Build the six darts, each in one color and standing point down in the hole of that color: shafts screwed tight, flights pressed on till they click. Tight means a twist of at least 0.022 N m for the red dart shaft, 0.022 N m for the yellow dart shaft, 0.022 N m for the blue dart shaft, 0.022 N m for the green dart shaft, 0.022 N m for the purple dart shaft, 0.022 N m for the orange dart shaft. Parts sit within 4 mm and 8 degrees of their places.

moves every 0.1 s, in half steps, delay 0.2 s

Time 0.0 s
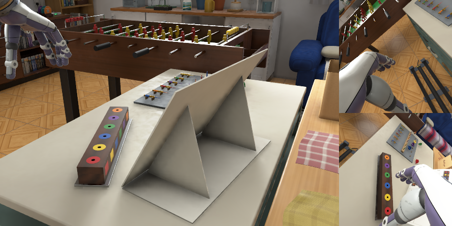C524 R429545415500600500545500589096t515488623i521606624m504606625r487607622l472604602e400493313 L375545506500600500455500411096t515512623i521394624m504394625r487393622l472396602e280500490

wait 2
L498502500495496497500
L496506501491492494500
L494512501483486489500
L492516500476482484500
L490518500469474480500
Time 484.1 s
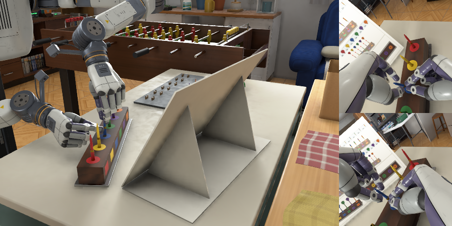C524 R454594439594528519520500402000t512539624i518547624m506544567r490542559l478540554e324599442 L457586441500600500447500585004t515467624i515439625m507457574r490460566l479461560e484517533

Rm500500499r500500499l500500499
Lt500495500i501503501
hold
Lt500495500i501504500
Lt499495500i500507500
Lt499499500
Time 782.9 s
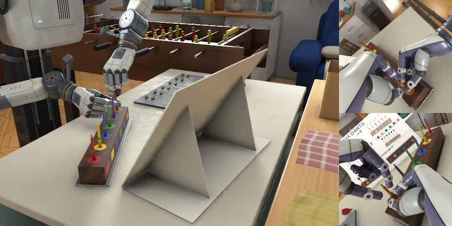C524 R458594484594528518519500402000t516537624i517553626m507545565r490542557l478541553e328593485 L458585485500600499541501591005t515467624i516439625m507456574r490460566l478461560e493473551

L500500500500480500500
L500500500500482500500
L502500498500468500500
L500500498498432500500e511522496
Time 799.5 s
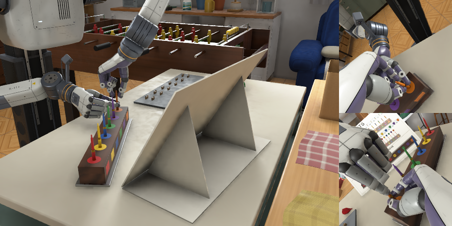C524 R457594485594527519519500402000t516536624i516554626m507545563r490543556l478542551e327593484 L458585485501600500597499476004t515467625i515439625m506456574r490460566l479461560e499498543

L500498502498386500500
L498498500498388500500
L498498502496418499500
L500500502498448498500
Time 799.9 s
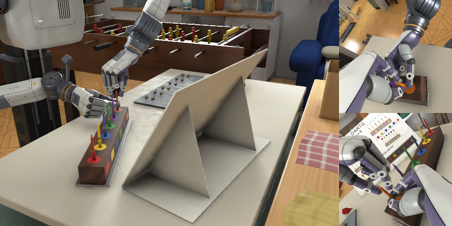C524 R457594485594527519519500402000t516536624i516554626m507545563r490543556l478542551e327592484 L459585485500600501583499556004t515467625i515439625m506456574r490460566l479461560e502487555

L500500502498468498500
L500500500500474500500
L498498500500474500500e486484491
L500500502500474498500
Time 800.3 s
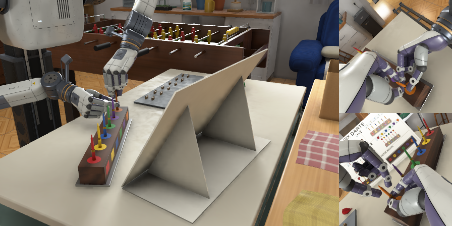C524 R457594484594527519519500402000t516536624i516554626m507545563r490543556l478542551e327592484 L458585485500600500550500587004t515467625i515439625m506456574r490460566l479461560e495474552

L503502504500470498500e500500502
L503502504502470498500
L500500500500450500500e504508499
L498498498498418500500e514528497
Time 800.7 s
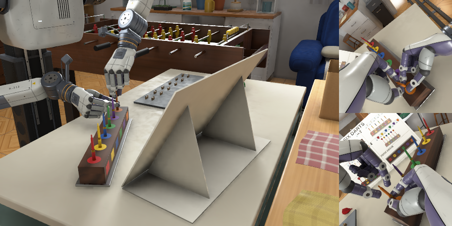C524 R457594485594527519519500402000t516536624i516554626m507545563r490543556l478542551e327592485 L459585485500600500533500594004t515467625i515439625m506456574r490460566l479461560e493472551

L498500500500392500500e521550485
L500502502500386500500e520572469
L498502502500382500500e524606460
L498502502500384500500e510606449
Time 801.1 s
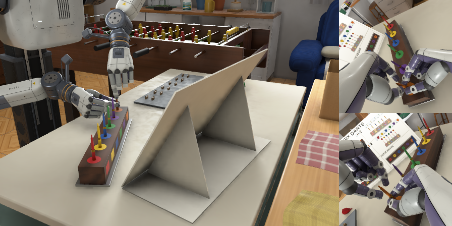C524 R457594485594527519519500402000t516536624i516554626m507545563r490543556l478542551e327593484 L459585485500600499481501598004t515467625i515439625m506456574r490460566l479461560e495477549

L498500502500384500500
L498500498500384498500e464554424
L497500496500384498500
L497500496500382498500e464548442
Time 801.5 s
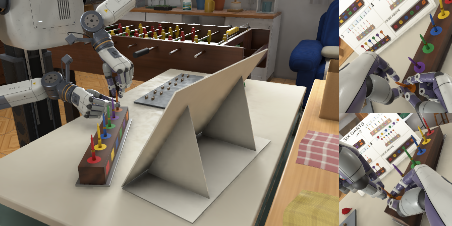C524 R457594485594528519519500402000t516536624i516554626m507545563r490543556l478542551e327593484 L459585486500600500420500561004t515467625i515439625m506456574r490460566l479461560e497496540

L498500498500412500500
L499500496498456500500
L500500498
hold
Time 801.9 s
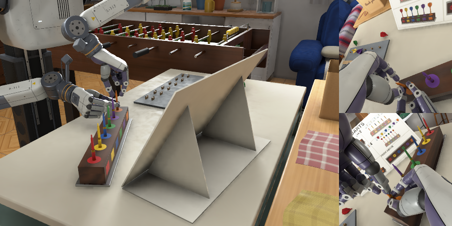C524 R457594484594527519519501402000t516536624i516554626m507545563r490543556l478542551e327593485 L458585486500600501402500479004t515467625i515439625m506456574r490460566l479461560e490504529

Lt500498500i500501500
Lt500495500i501505500
Lt500495500
Lt500495500i501505500
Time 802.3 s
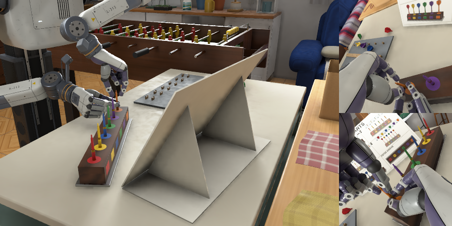C524 R457594485594527519519500402000t516536624i516554626m507545563r490543556l478542551e327593485 L458585486500600500403500474004t515466625i515439625m506456574r490460566l479461560e490505528

Lt500495500i500505500
Lt500499500i500503500
Lt500495498i500505498m500500499r500500499
Lt501491496i502509496m500500497r500500497l500500498
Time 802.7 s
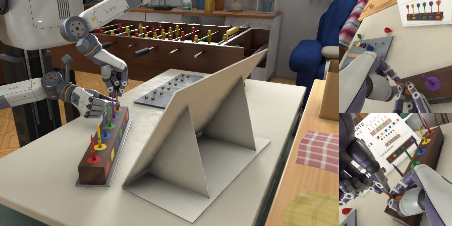C524 R457594485594527519519500402000t516536624i516554626m507545563r490543556l478542551e327593484 L458585485500600500403500474000t515462625i516444626m506456574r490460566l479461560e490505528

Lt501487495i502511495
Lm500500497r500500497l501500497
Lm500500497r500500497
Lm500500497l501499498
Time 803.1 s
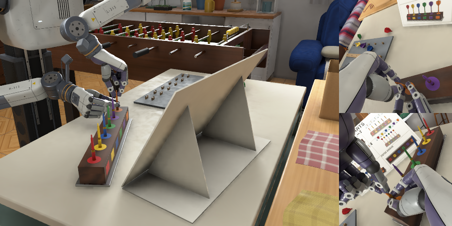C524 R457594485594527519519500402000t516536624i516554626m507545563r490543556l478542551e327593484 L458585485500600500403500474000t515461624i516445625m506456572r490460564l479460558e490505528

Lm500500497r500500497l500500498
L500500500500526500500
L502500500500566500500m500500497r500499497l500500498
L502500500500592500500e524460538
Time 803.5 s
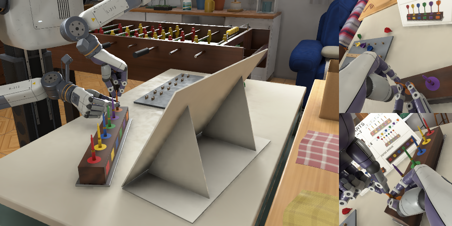C524 R457594485594527519519500402000t516536624i516554626m507545563r490543556l478542551e327593484 L458585485500600500403500475000t515461624i516445625m506456568r490460561l479460555e490505528

L500500500500602500500t501490497i501509497m500500497r500499497l500499498e538478555
L500500500500604500500t501489496i502510496m500500497r500499498l500499498e550504573
L500500500500604500500t500488496i502511496e557514590
L502500500500604500500m500499498r500499499l500499498
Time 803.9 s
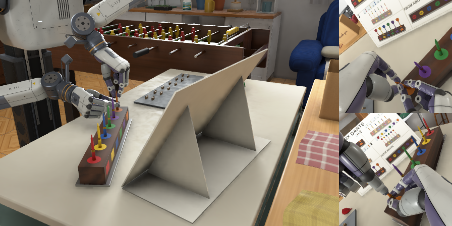C524 R457594484594527519519500402000t516536624i516554626m507545563r490543556l478542551e327593484 L458585485500600500408500539000t516461624i516445625m506456565r490459558l478460553e495500536

L500500500498602500500r500499499e534478587
L500500500498604500500
L500500500500606502500t497489496r500499499e514454569
L500500500500600502500
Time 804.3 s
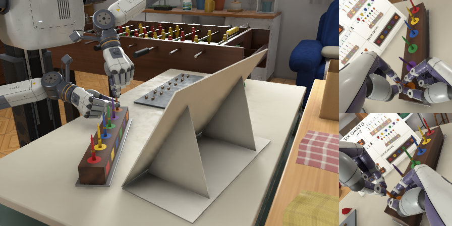C524 R457594485594527519519500402000t516537624i516554626m507545563r490543556l478542551e327593484 L458585485501600500458500591000t518460624i516445625m506455563r490458556l478458551e504499553

L498500498500590502500e473416495
L496500499498578502500t503493498e446398456
L498498498500554502500t504494498
L498498500500530502500
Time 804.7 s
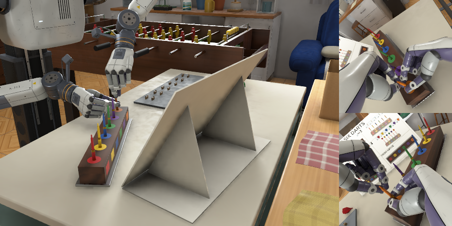C524 R457594485594527519519500402000t516537624i517553625m507545563r490543556l478542551e327593485 L459585485501600500519499598000t512455622i517447625m506455563r490457556l478458551e504487561

L498500500500518502500
L498498500500516502500
L498498498500516500500
L498500498500516500500e494496493
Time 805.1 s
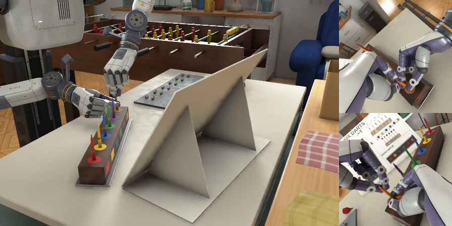C524 R457594485594527519519500402000t516536624i517553625m507545563r490543556l478542551e327593485 L459585485501600500547500588000t512456623i517447625m506455563r490457556l478458551e495474553

L498500500500516500500
L498500502500516502500e506508501
Rt501513496i501492497 L498500500500518500500
L498500500500516500500e504506499
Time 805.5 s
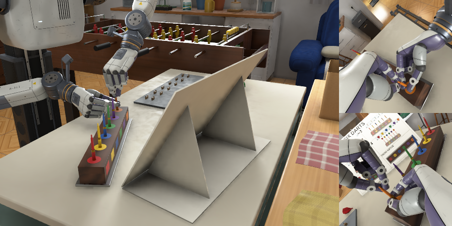C524 R457594485594527519519501402000t516536624i517553625m507545563r490543556l478542551e327593485 L459585485501600499557500582000t513455622i517448624m506455563r490457556l478458551e493473550

L498500500502516500500
L498500502502516502500
L500500500500512500500
hold
